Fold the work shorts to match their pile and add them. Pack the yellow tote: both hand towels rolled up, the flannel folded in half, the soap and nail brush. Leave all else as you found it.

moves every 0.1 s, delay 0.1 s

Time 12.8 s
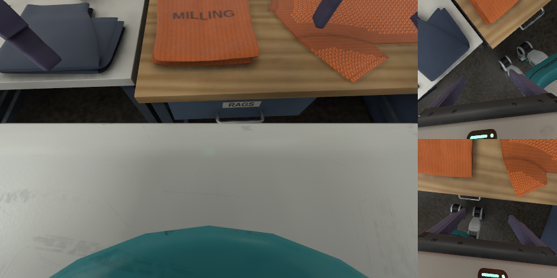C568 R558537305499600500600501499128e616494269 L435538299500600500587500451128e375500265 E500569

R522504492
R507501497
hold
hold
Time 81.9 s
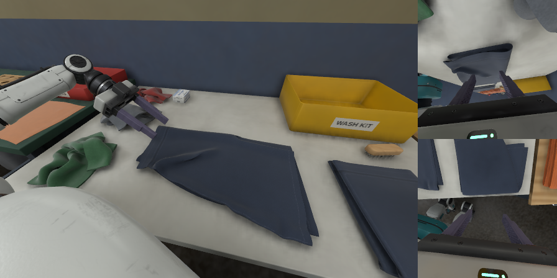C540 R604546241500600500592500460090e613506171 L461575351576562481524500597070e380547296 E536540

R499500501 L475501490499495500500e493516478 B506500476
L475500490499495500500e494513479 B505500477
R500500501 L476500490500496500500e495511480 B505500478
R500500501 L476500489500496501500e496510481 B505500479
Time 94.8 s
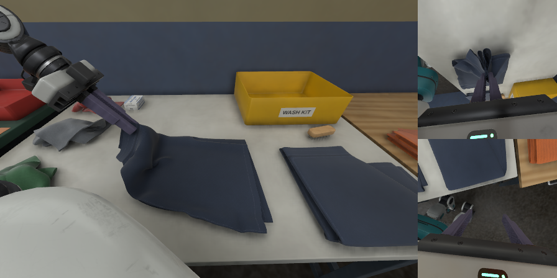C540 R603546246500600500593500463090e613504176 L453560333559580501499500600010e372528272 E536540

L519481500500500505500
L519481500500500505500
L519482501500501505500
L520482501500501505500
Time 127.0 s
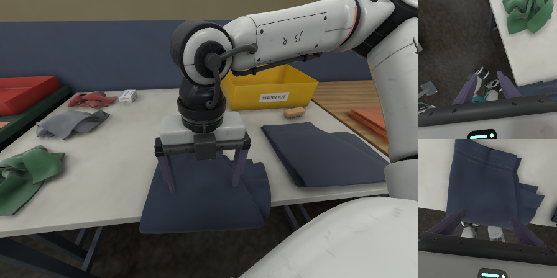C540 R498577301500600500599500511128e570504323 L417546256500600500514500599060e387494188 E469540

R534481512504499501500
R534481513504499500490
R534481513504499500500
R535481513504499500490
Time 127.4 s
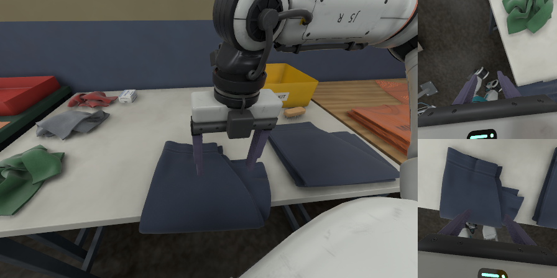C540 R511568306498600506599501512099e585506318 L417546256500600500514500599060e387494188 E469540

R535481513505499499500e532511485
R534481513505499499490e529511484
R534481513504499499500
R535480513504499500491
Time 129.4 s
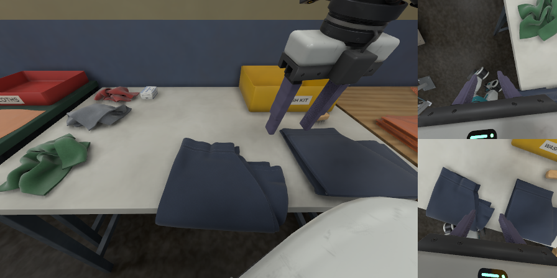C540 R543550317497598519599500516070e611520305 L417546255500600500514500599060e387494188 E469540

B468500499
B457500500
B449500500
B442500500
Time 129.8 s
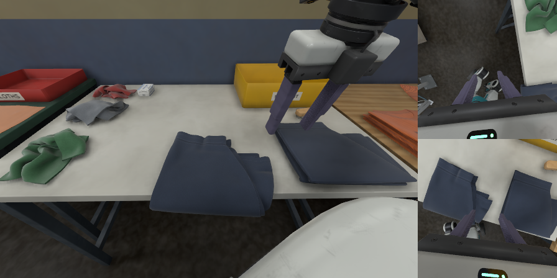C540 R543550317497598519599500516070e610520305 L417546256500600500514500599060e387494188 E469540

B438500500
B435500500
B435500499
B437500499
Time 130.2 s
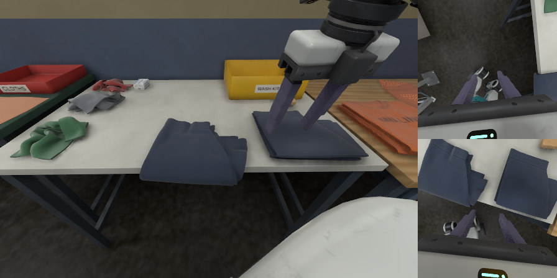C540 R543550317497598519599500516070e610520305 L417546256500600500514500599060e387494188 E469540

B442500500
B449500500
B457500500
B466500500
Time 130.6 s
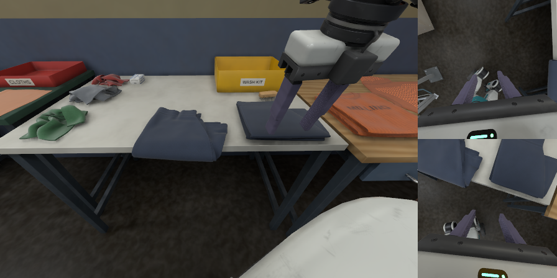C540 R543550317497598520599500516070e610521305 L417546256500600500514500599060e387494189 E469540

B477500500
B490500499
B498500494
B501500481
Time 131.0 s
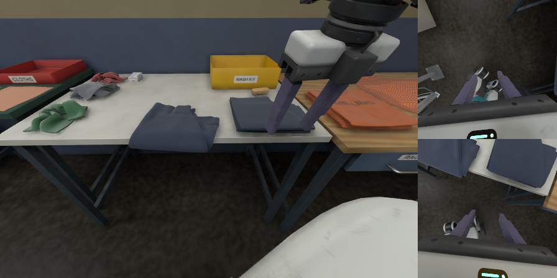C540 R542550317497598520599500516070e610521305 L417546256500600500514500599060e387494189 E469540

R501500500 B501500464
B500500449
R501500500 L501500501 B499500439
B499500434
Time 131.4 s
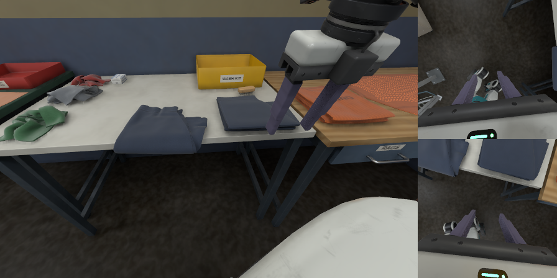C540 R543550317497598520599500516070e611521305 L417546256500600500514500599060e387494188 E469540

B499500435
B500500440
B500500449
B500500463
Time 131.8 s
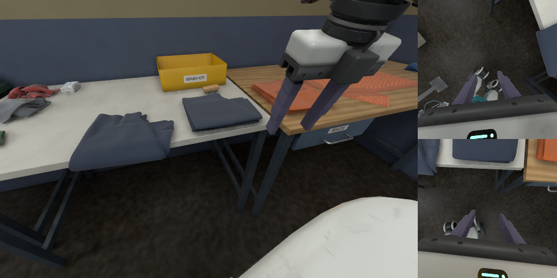C540 R543550317497598520599500516070e611521305 L417546256500600500514500599060e387494189 E469540

B500500480
R499500500
L499500499
hold
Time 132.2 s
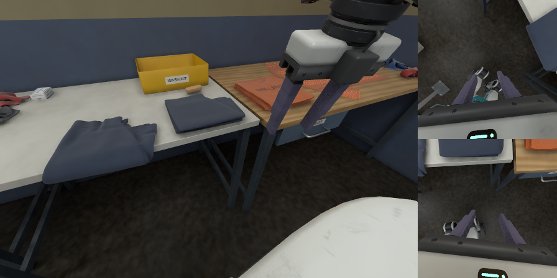C540 R543550317497598520599500516070e610521305 L417546256500600500514500599060e387494189 E469540

R500500500
hold
hold
E508497
E531488
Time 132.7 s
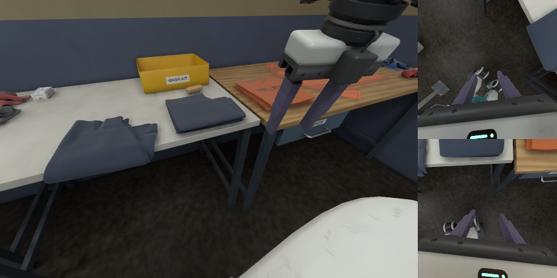C540 R543550317497598520599500516070e610521305 L417546255500600500514500599060e387494188 E469540

E560478
E580470
E579470
E557479
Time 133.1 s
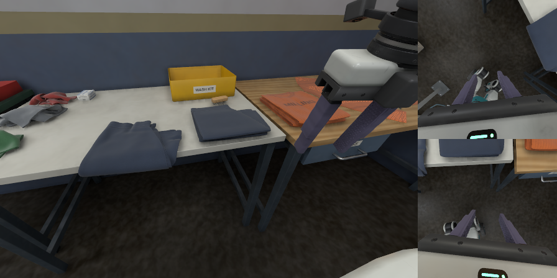C535 R559552306501598520600500496070e623522281 L424547271500600500533500594060e381496211 E480536

hold
hold
hold
hold
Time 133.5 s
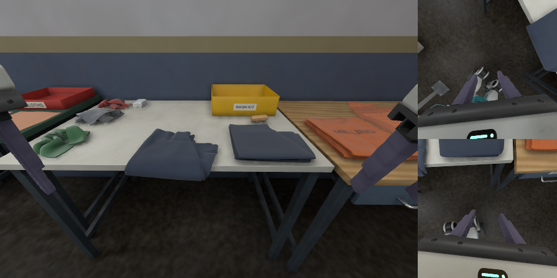C531 R573553293505598519597500477070e631524255 L434549284500600500551500586060e380497233 E491532

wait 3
L499501501
L497503504501501501500
L494505508503503502500
L491508513504504504500
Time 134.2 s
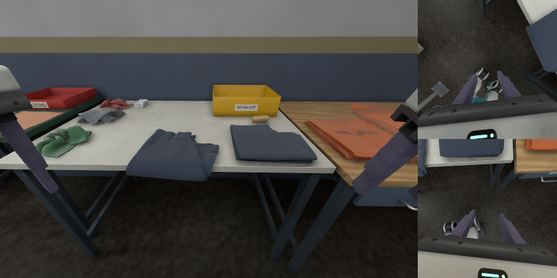C531 R574553292505598519597500476070e631524255 L433550285499600501552500585060e380497234 E491532

L487511517505505506500
L483513522507507507500
L479515526508509509500
L477516529508512511500
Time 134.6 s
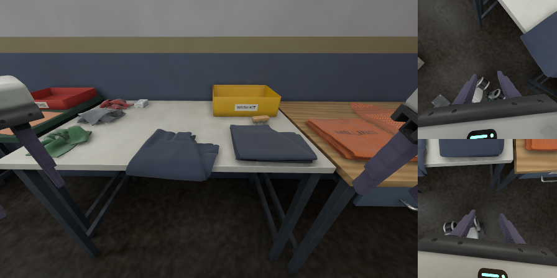C531 R574553292505598519597500476070e631524255 L427555294491599510560497580060e379499236 E491532

L475516531509514513500
L474515533510515514500
L473513535510517516500
L473512537510520518500
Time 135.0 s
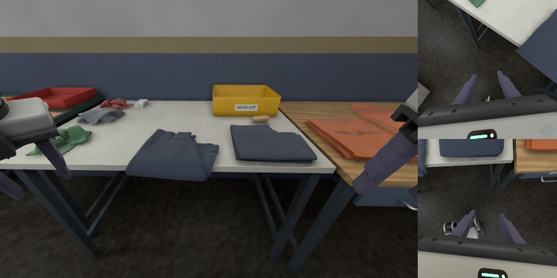C531 R574553292505598519597500476070e631524255 L416562308476593527576501565060e378503238 E491532

L475510537509522520500
L479507537509523522500
L483505536509524523500
L488503535508526524500
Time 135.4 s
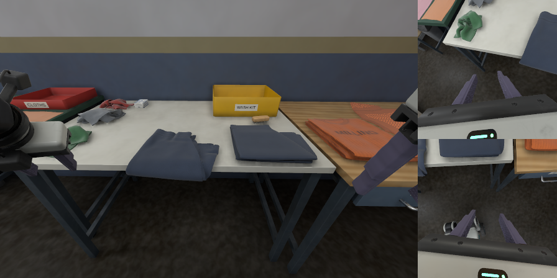C531 R574553292505598519597500476070e631524255 L406566324462578549590520538060e376507240 E491532

L494500533507527526500e495513504
L500498530506527527500e495514505
L506498526506526527500e495514504
L512497522506526526500e496513502
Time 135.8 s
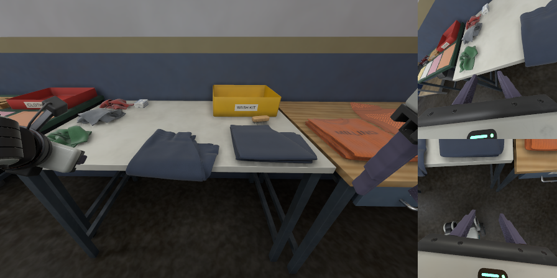C531 R574554292505598519597500476070e631524255 L404566338460557572585553505060e375512242 E491532

L518497518506525526500e495512501
L522497515506524525500e496512502
L525497511505523524500e496512501
L527498506505522523500e497511500
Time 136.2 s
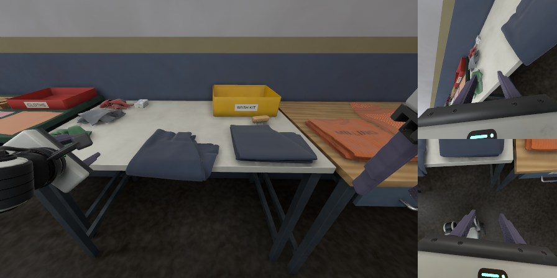C531 R574554292505598519597500476070e631524255 L412565345472536589556581484060e373517244 E491532

L528498503506520521500e497511500
L527499500506518519500e498509500
L525499498505516517500e498508499
L523499497504513515500e498507500
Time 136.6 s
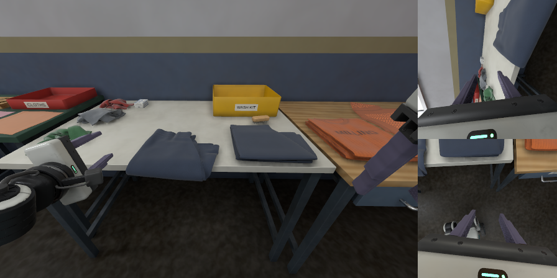C531 R574553292505598519597500476070e631524255 L424564346489523597522595480060e372521244 E491532

L520499497504511512500e498507500
L517500497504509510500e498506500
L511500497503506507500
L507500497501504504500
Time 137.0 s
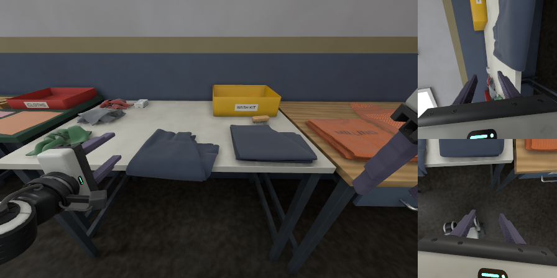C531 R574553292505598519597500476070e631524255 L432564344501516599502599484060e371524244 E491532

L504500499
L501500500
L500500500500500500500
hold
hold
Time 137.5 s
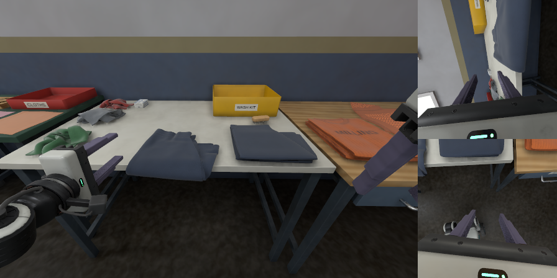C531 R574553292505598519597500476070e631524255 L434564344503515599499599485060e371524244 E491532

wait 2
R498500500
R495501500499500502500
R491503500499501504500
R486504500498502506500
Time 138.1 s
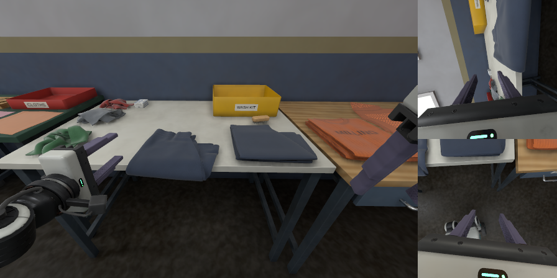C531 R572554292503598518597502476070e631524255 L434564344503515599500599485060e371524244 E491532

R480505499498502507500
R475506499497502509500
R470506498495503511500
R466506497494505513500e497496504
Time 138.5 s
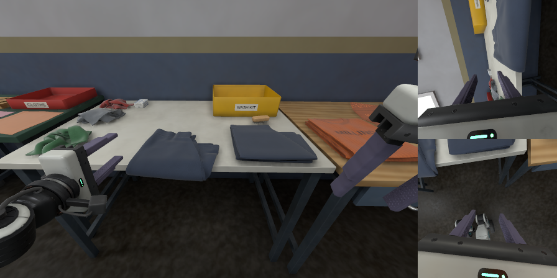C531 R563556292492599514595512473070e631523256 L434564344503515599500599485060e371524244 E491532

R462505495493506514500e498496503
R458503493491507516500e497497505
R454502493489509517500e497497507
R452500492487511519500e496498507
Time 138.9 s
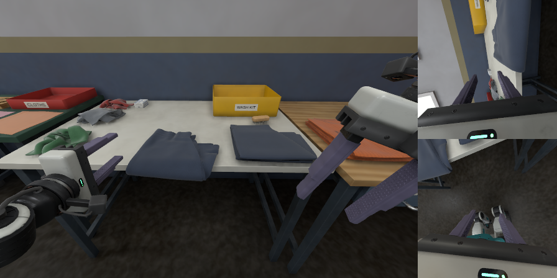C531 R546558290472596505588528461070e629521259 L434564344503515599500599485060e371524244 E491532

R449497491485512520500e496500508
R448493492483514520500e495499509
R447489494480516520500e495499510
R447485496478518521500e495499509
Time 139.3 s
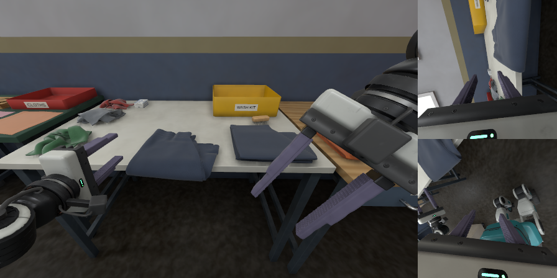C531 R523556287446584491568538437070e627520263 L434564344503515599500599485060e371524244 E491532

R448482500475520521500e495500509
R450479505473522520500e494501511
R453478512470523520500e493501512
R457478520468525520500
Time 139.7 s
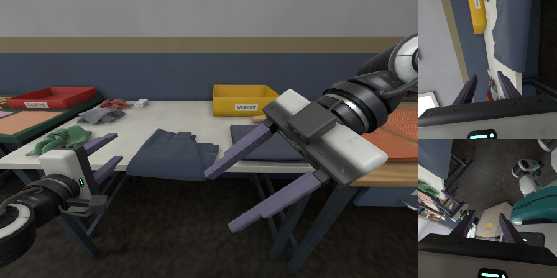C531 R501548288421559485534523409070e624519268 L434564344503515599500599485060e371524244 E491532

R462479528467527518500
R467482535466527517500
R472486540467527517500
R477490542468527516500
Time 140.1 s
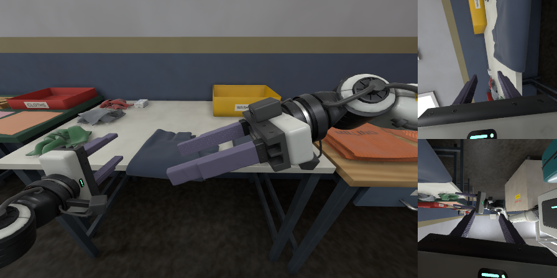C531 R485540301405530497496478403070e620519274 L434564344503515599500599485060e371524244 E491532

R482492540471526515500 L500500500
R486494537473525514500
R490496535475525514500
R495500533477525513500
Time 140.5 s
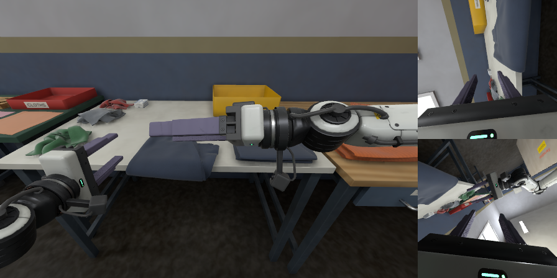C531 R478537318404514525472436428070e615518280 L434564344503515599499599485060e371524244 E491532

R501504532478524512500
R506509531479524512500e485493511
R511512529481524511500e484491510
R516514526483524510500e484492510
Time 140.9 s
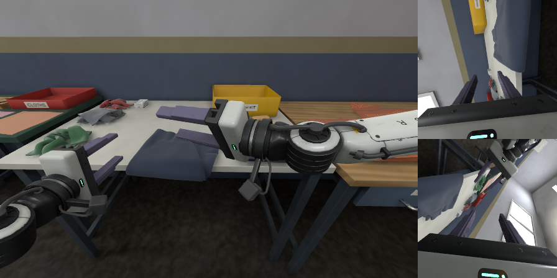C531 R479540331416510554467412465070e609515285 L434564344503515599500599485060e371524244 E491532

R521517524485524510500e484494510
R524518521486523509500e484494509
R527518517488523508500e484494508
R530517514490523507500e484494508
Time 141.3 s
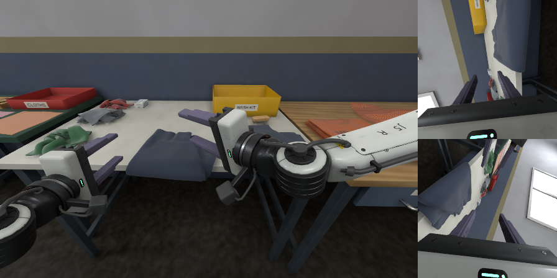C531 R489547341438514577474404496070e602513289 L434564344503515599500599485060e371524244 E491532

R531516511493522506500e484494508
R532513508495521506500e485496508
R532511505496519505500e486496506
R532509503497518504500e487496505
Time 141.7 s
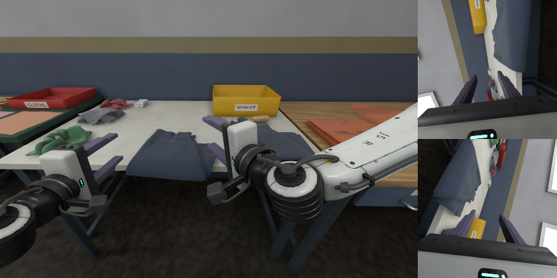C531 R502554345463518591485402513070e596511292 L434564344503515599500599485060e371524244 E491532

R530507501498517504500e487496505
R528506498499515503500e487498504
R526503497501514502500e488499505
R523501497501512502500e489498503
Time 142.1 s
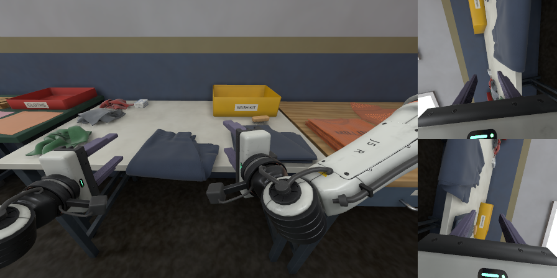C531 R515557345484518597495402518070e591510294 L434564344503515599500599485060e371524244 E491532

R520501497501510502500e491497502
R517500497501509501500e492498503
R514499497502507500500e493499503
R510500498501505500500e494499501
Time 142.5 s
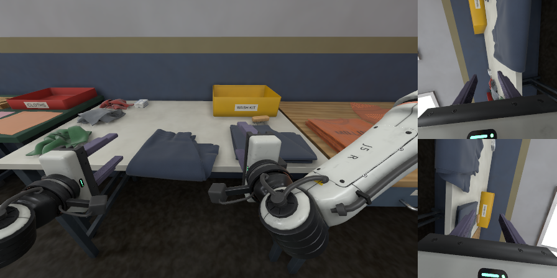C531 R523557343498516599499401516070e588509295 L434564344503515599500599485060e371525244 E491532

R507500498501504501500
R504499499
R501500500500501500500
hold
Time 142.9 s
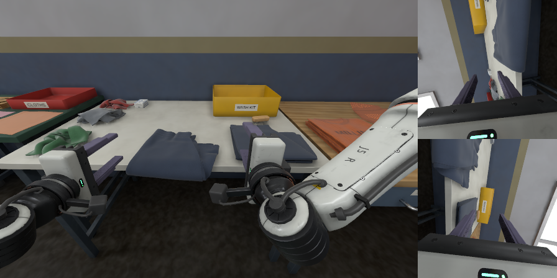C531 R526557342503515599501401515070e586509296 L434564344503515599500599485060e371524244 E491532

R500500500
hold
R498501499 L500501500500500500503
R486508497501499500500 L502506497501500500500e497510501
R472515495501499500505 L503512494502500500506e496519502
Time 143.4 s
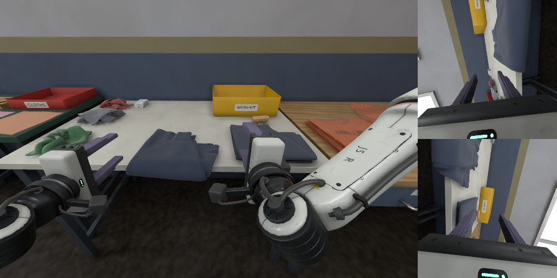C531 R526557342503515599501401515070e585509296 L434564344503515599499599485060e371524244 E491532

R465518493501498500500 L503514493e497521502
R464518493501498500503 L504513493501500500503e497521501
R465518493501498500500 L505513493502500500500e498521502
R465518493501498500504e456514506 L504514493502500500503e500518501
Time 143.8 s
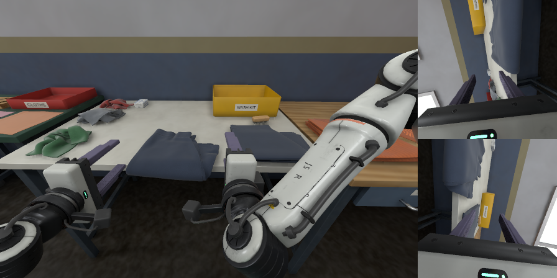C531 R512564340501513599500401513070e568515303 L435569341503513599500599487069e370533245 E491532

R466518493502498500500e452507500 L504514493
R466518492e451505496 L504513493501500500503
R465519492501498500500e455509494 L504515493502501499500e500515502
R467519493e462511494 L504515493e500519500
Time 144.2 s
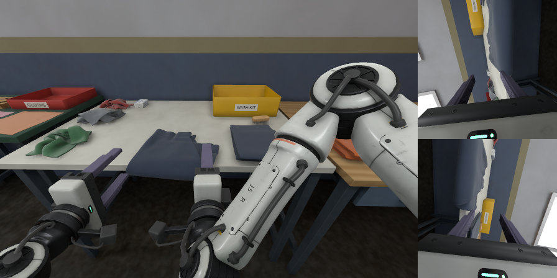C531 R497572337499511599500401511074e547519304 L437575338502511599500599489075e370539247 E491532

R477521495501498500500e470512494 L503517496502500500500e502518503
R487523496502498500500e476513495 L503519499
R492524497e478513494 L502520500502500500500
R492524496501499500500e479513494 L502520499502500500500
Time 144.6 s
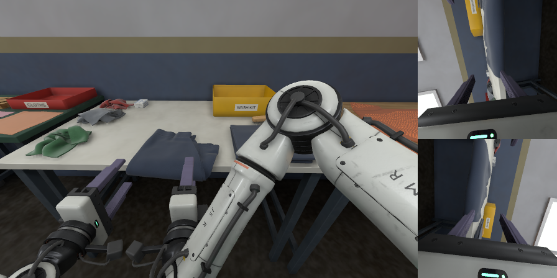C531 R487581335497508600500400508074e533525301 L438583336503508600500600492075e371547248 E491532

R492525496502499500500e480515494 L502521500502500500500
R493523497502499500500e482516494 L502520500502500500500e504517504
R496514498e490509496 L501512500e502513500
hold
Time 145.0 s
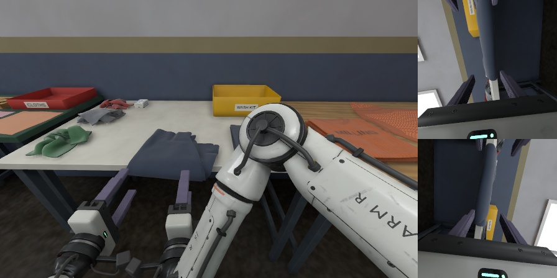C531 R483591333495505600500400505074e523531298 L439592336503505600500600495075e373553251 E491532

L500500500
R500500500
hold
hold
hold
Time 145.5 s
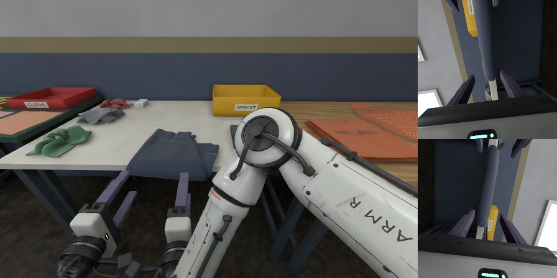C531 R483592333495505600500400505074e523532298 L439593336503505600500600495075e373554251 E491532

L499500500
hold
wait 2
R500502508501501500503e504506503 L500501508502501500505
R501503517503502500506e510513507 L501503515503502500500
